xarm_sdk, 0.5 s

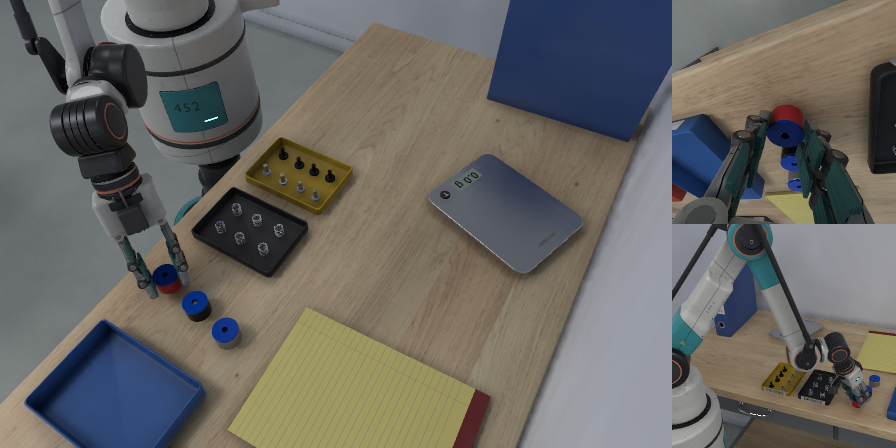R 606 -63 43, 38 9 -92, -23 97 0, 39. Camera 1091 130 736, -59 10 -80, 23 97 -4
arm.set_servo_cartesian([606.1, -63.2, 43.4, 179.9, 22.9, -166.5])
arm.set_gripper_position(274)

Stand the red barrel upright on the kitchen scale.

arm.set_servo_cartesian([603.5, 2.4, 99.8, 180.0, 22.9, -162.6])
arm.set_gripper_position(212)
